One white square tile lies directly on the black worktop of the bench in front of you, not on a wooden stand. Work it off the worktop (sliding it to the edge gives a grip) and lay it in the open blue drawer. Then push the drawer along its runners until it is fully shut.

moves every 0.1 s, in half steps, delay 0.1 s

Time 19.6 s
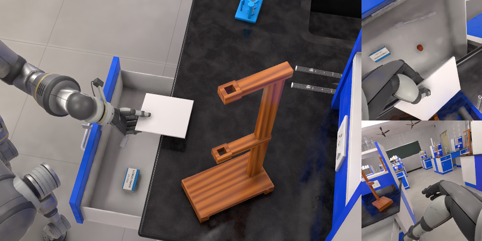C559 R379820366570547554566486426081t513490603i518589604m503590605r489590602l476588586e288860391 L477864472600503508504400497000t515468604i518457606m506458604r490461601l478461591e376860511

L494496501
hold
hold
L480492509506500509500e479506483
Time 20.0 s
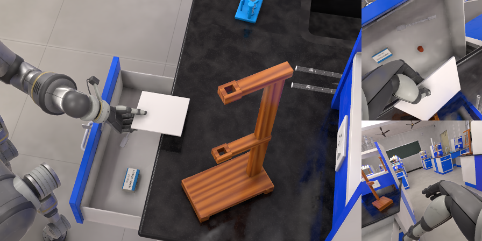C559 R379820366570547554566486426081t513490603i518589604m503590605r489590602l476588586e288860391 L474862472600503508504400497000t515468604i518457606m506458604r490461602l478461591e374860511

L458486521515502517500e461512467
L442484531518502522500e456510474
L438490538521500526500e465502492
L441500544521500528500e469498500
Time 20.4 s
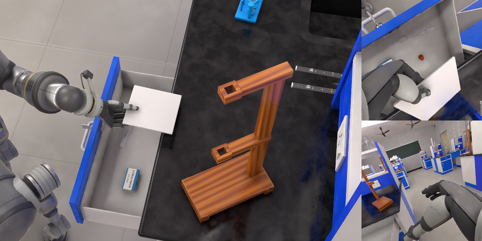C559 R379820366570547554566486426081t513490603i518589604m503590605r489590602l476588586e288860391 L466861476599513508514402488000t515468604i518457606m506458604r490461602l478461591e368862507

L450512548521500528500e468498496
L471530549519498528500e475506473
L493544547516498529500e489510455
L517554541512498530500e508514442
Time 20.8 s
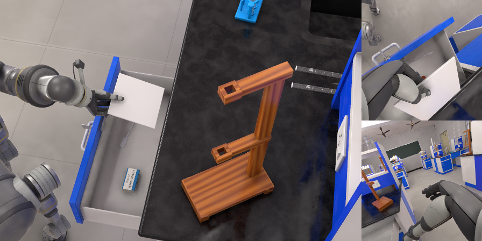C559 R379820366570547554566486426081t513490603i518589604m503590605r489590602l476588586e288860391 L456864486594532511534409474000t515468604i518457606m506458604r490461601l478461591e362862505

L534554535509498527500e529512443
L545552530506498523500t501463477m498510494r501504498e543510450
L550552527503498520500e550506461
L554550526500500516500e554502468
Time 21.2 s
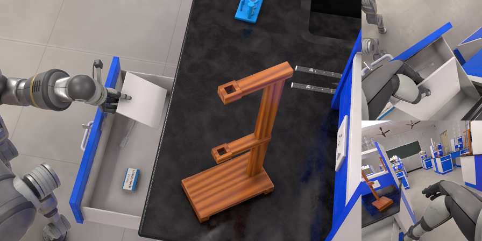C559 R379820366570547554566486426081t513490603i518589604m503590605r489590602l476588586e288860391 L462876494586549515551420469000t515468604i518457606m506458604r490461601l478461591e367865494

L553548524500500515500m500508496e555500474
L555546523501500512500e557498480
L555546523501500512500e556494484
L551542522498502509500m502507496e552492487
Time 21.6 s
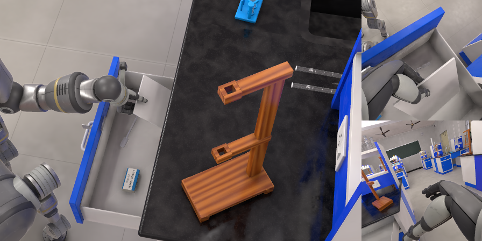C559 R379820366570547554566486426081t513490603i518589604m503590605r489590602l476588586e288860391 L471885499580558515560426469000t514468604i518457606m502459604r490461602l478461591e378865488

L545538522498502507500e545492489
L535534518e537494493
L531530515499500502500e530494495
L519528512
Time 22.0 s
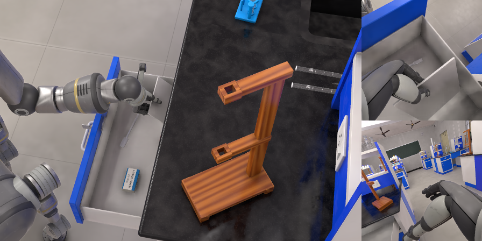C559 R379820366570547554566486426081t513490603i518589604m503590605r489590602l476588586e288860391 L483895504576563514564430469000t514468604i518457606m502459605r490461602l478461591e388863486

L510528506
L497530503
L490530502
L484530502
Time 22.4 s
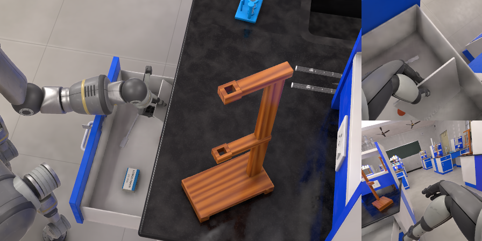C559 R379820366570547554566486426081t513490603i518589604m503590605r489590602l476588586e288860391 L485902506576564514565430469000t514468604i518457606m502459605r490461602l478461591e390863485

L480530503
L482526502t501464477i496527485
L484526502500500502500
L486524503
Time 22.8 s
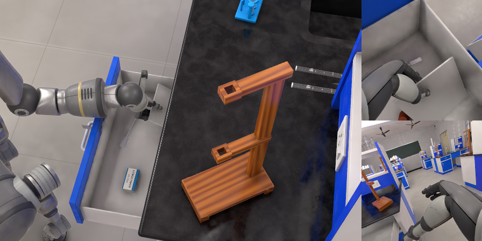C559 R379820366570547554566486426081t513490603i518589604m503590605r489590602l476588586e288860391 L482907506576564514564430469000t514468604i518456606m502459604r490461602l478461591e387863485

L488522503
L490516502
hold
Lt499462477i497526486m502505497
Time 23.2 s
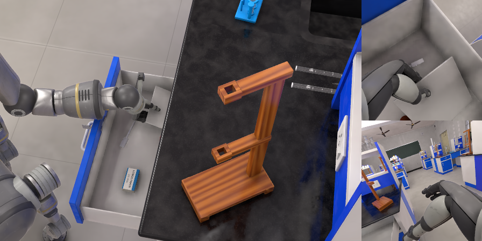C559 R379820366570547554566486426081t513490603i518589604m503590605r489590602l476588586e288860391 L480911507577562513563429469000t514470604i518456606m502460604r490462601l478461591e384864486

hold
Lt500471485i497520490r500502499
L494506500t499489496i500507497m500502499r500501500
L492506500t500501500i501500500m499500500r500499500
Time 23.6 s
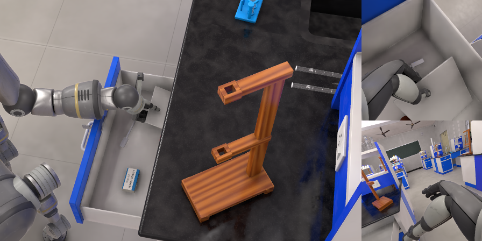C559 R379820366570547554566486426081t513490603i518589604m503590605r489590602l476588586e288860391 L480911507577562513563428469000t514470604i518456606m503460604r490462601l478461591e384864486

L490504502i500499500m499499500l500499500
L492502502t499501500r500499500l500498500
L492500502i499500500m499499500r500498500
L492500500t499502499i499498499m499497499r500497500l499496500
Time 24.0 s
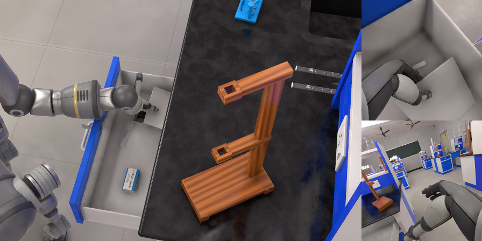C559 R379820366570547554566486426081t513490603i518589604m503590605r489590602l476588586e288860391 L478912507576564514564430469003t515472604i519454606m502459604r490461601l478461591e383864486

L492500502t498505500i500492499m499492500r499490501l499493500
L492500502t498509500i500488498m501492500r500489501l499487501
L492498502t498510501i499484498m500488501r499487501l498484501
L492498500t499510501i499485498m501486501r500488501l500483500
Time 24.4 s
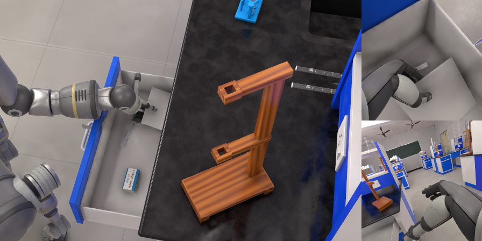C559 R379820366570547554566486426081t513490603i518589604m503590605r489590602l476588586e288860391 L476912507575564514565430469015t514477604i518447605m501452604r490453602l477453592e382864486

L492494502t500510500i499490500m501484500r500487500l500488500
L492492502t500511500i500493501m502483499r500486500l500487500e492500494
L492488502t500511499i500493501m502485499r500489500l500487500e494500491
L492484500t500512500i501490501m501489500r500487500l501488499
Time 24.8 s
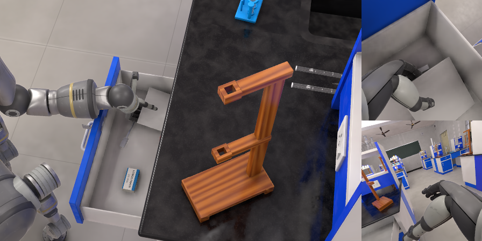C559 R379820366570547554566486426081t513490603i518589604m503590605r489590602l476588586e288860391 L475911508575564514565430469044t513489605i517432605m503434605r490438602l476435592e380864485

L492484502t500512500i501487500m500491501r500486500l501490497
L492488502t500512500i501485499m500491501r500486500l500491496
L494494501t500511498i500486497m500490500r500489499l500491496
L492498502i500490498m500489500r500489499
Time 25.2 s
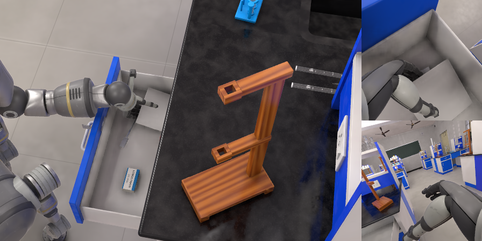C559 R379820366570547554566486426081t513490603i518589604m503590605r489590602l476588586e288860391 L473908508575564514565430469073t513504605i518417605m503420605r489421603l477422591e378865485

L492500502t500503499i500497499m500491499r500493500l499494497
L492500502i500502501r500495500l499496498
Lm500499500
Lm500501500l500498499
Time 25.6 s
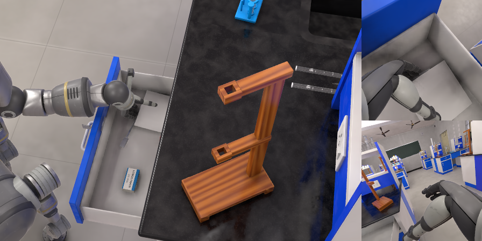C559 R379820366570547554566486426081t513490603i518589604m503590605r489590602l476588586e288860391 L472908508575564514565430469081t513510603i518409603m503408605r489411602l477414587e377865485

Lm500502501
hold
Lm500501500
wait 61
L497488497500502500500t500497501i500504501m500504500r500504500l500503501
L496472493502504500500
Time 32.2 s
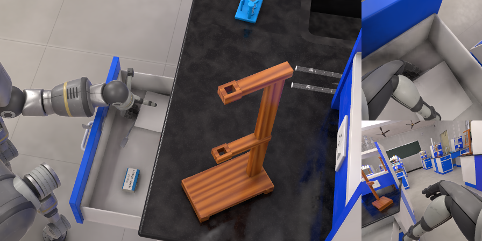C559 R379820366570547554566486426081t513490603i518589604m503590605r489590602l476588586e288860391 L471908508575564514565430469081t513510603i518411604m503410605r489410602l477412586e377865485

L501452473506510499500t500497501i500503501l500502501
L509434452512516499500l500502501
L509424436516522498500
L501420430517526496500l500501501e495500497
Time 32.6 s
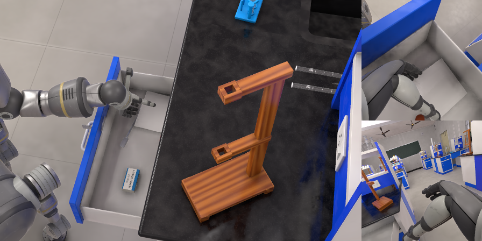C559 R379820366570547554566486426081t513490603i518589604m503590605r489590602l476588586e288860391 L472898503577563511562432462081t513507604i518414605m503414605r489414602l477415587e376865483

L490420426517526494500e489502505
L479422427517526494500e487502505
L467428426519528495500l500499499e480502511
L453436427519528495500e474500519
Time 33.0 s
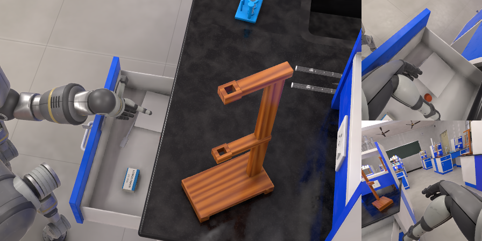C559 R379820366570547554566486426081t513490603i518589604m503590605r489590602l476588586e288860391 L470881487580559504550436442080t513507604i518415605m503414605r489414602l477416588e374865483

L439446429519528493500e463500526
L429458431516528492500e456498530
L419474434516528492500e450496537
L412486438516528492500e448494540
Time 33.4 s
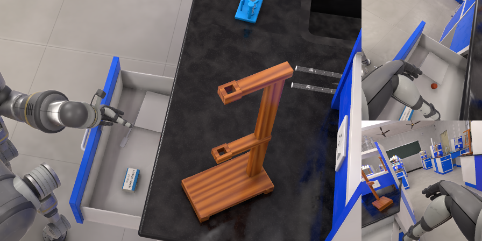C559 R379820366570547554566486426081t513490603i518589604m503590605r489590602l476588586e288860391 L458869471583556495534443425080t513507604i518415605m503414605r489414602l477417588e367865488

L410498438518528491500e460490553
L410510438518528491500e464488552
L413526441516528492500e459486541
L415540443516528492500e456488532
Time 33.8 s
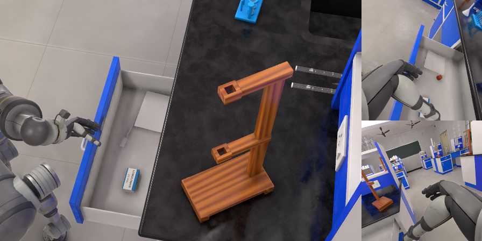C559 R379820366570547554566486426081t513490603i518589604m503590605r489590602l476588586e288860391 L439868458584552485514453413080t513507604i518415605m503414605r489414602l478417589e358863498

L425558447518528489500e466488529
L437576454520526489500e479490524
L452590467520524491500e492492518
L466596473518522491500e505498511
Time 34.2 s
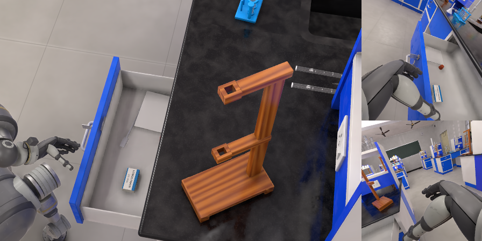C559 R379820366570547554566486426081t513490603i518589604m503590605r489590602l476588586e288860391 L423880446584548475493465407080t513507604i518415605m503414605r489414602l478417589e350861504

L487584483515518494500e529504507
L509560487511512495500e547510505
L529530491506506499500e545510497
L543512489e534508489
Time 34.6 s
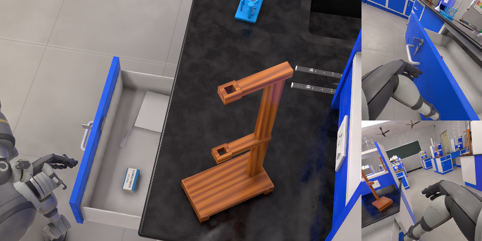C559 R379820366570547554566486426081t513490603i518589604m503590605r489590602l476588586e288860391 L420897442583546470479477405080t513507604i518415605m503414605r489414602l478417589e356861505

L557500488e544506487
L565498488e565506490
L580500488e569506489
L585500487e560506483
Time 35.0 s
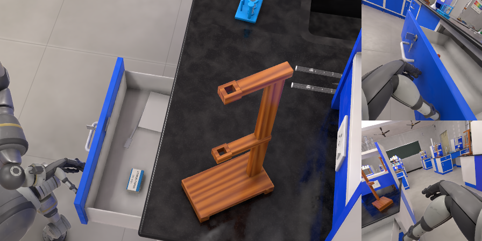C559 R379820366570547554566486426081t513490603i518589604m503590605r489590602l476588586e288860391 L430898440583547470478477405081t513507604i516414605m503414605r489414602l478417589e365863503

L585498485e552504479
L582498483i502501500
L585498485i503501501
L585500485
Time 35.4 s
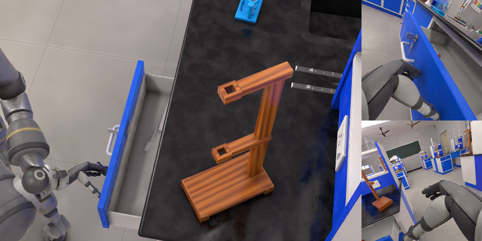C559 R379820366570547554566486426081t513490603i518589604m503590605r489590602l476588586e288860391 L444898437583547470479477405081t513507604i516414605m503414605r489414602l478417589e377864498

L585498485
L585498485
L585498485i503501500
L583498485
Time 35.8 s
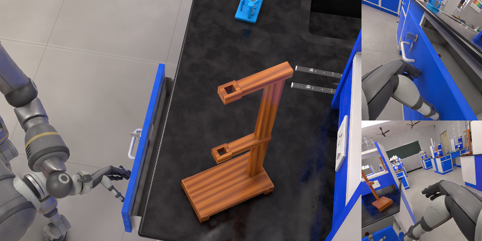C559 R379820366570547554566486426081t513490603i518589604m503590605r489590602l476588586e288860391 L463898434583547470479477405080t513507604i517414605m503414605r489414602l478417589e386863492

L577498487
L571498488i503502501
L555498490
L541498492
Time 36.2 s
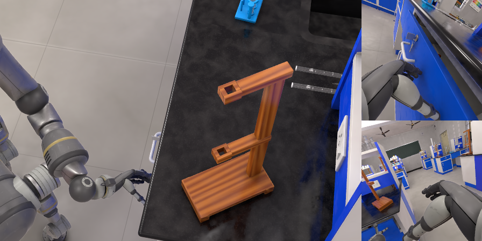C559 R379820366570547554566486426081t513490603i518589604m503590605r489590602l476588586e288860391 L479898431583547470479477405080t513507604i517414605m503414605r489414602l477417588e395861485

L532498494
L530498495
L524502496i499499500
L521500495i499500500
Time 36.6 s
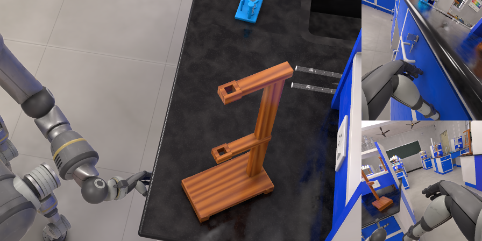C559 R379820366570547554566486426081t513490603i518589604m503590605r489590602l476588586e288860391 L486898430583547470479477405080t513507604i519415606m503414605r489414602l477417588e399860481

L520502497
L518502498
Li503504501
hold
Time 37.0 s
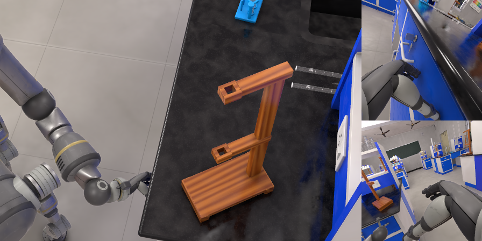C559 R379820366570547554566486426081t513490603i518589604m503590605r489590602l476588586e288860391 L487898429583548472480478405081t513507604i514411604m503414605r489414602l477417588e400859479

L512502499i505506502
L502502501i506507502
L490500502i507508502
L474498504i505508502
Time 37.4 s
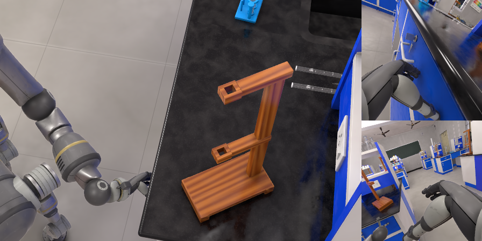C559 R379820366570547554566486426081t513490603i518589604m503590605r489590602l476588586e288860391 L487898429583548472480478405081t512507604i515411604m503414605r489414602l477417588e400859480

L456494507i504506502
L441494511i499499500l499498499
L435488512i498496500e464510536
L431484511e464508538
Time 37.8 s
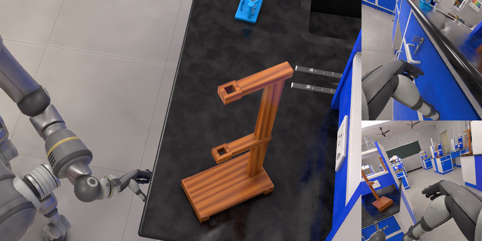C559 R379820366570547554566486426081t513490603i518589604m503590605r489590602l476588586e288860391 L479897431583547470478477405078t512507604i520419606m503414605r489414602l477417588e394862485

L433484513
L441486511
L454488507
L476494504
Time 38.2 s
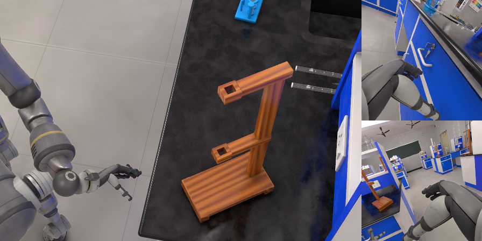C559 R379820366570547554566486426081t513490603i518589604m503590605r489590602l476588586e288860391 L466894433583547469478477405080t513507604i518415605m503414605r489414602l477416588e386863492

hold
L500500500
hold
hold
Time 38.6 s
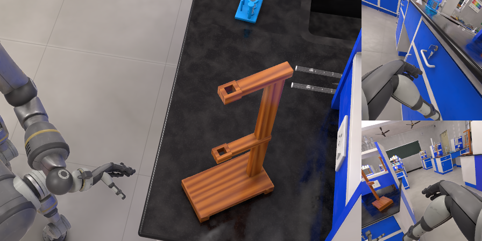C559 R379820366570547554566486426081t513490603i518589604m503590605r489590602l476588586e288860391 L462893434583547470478477405080t513507604i518415606m503414605r489414602l477416588e384863493

hold
hold
hold
hold
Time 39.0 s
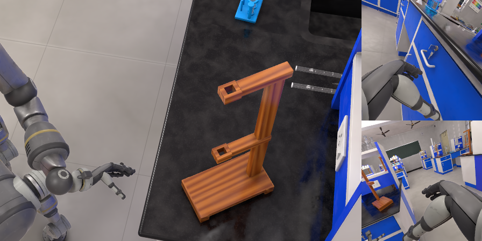C559 R379820366570547554566486426081t513490603i518589604m503590605r489590602l476588586e288860391 L462893434583547470478477405080t513507604i518415606m503414605r489414602l477416588e384863493

hold
hold
hold
hold
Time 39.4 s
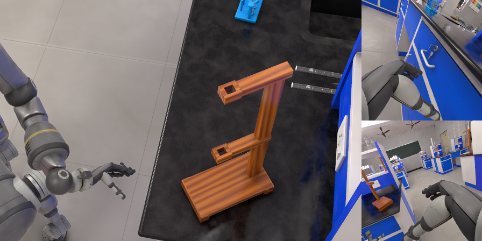C559 R379820366570547554566486426081t513490603i518589604m503590605r489590602l476588586e288860391 L462893434583547470478477405080t513507604i518415606m503414605r489414602l477416588e384863493

done
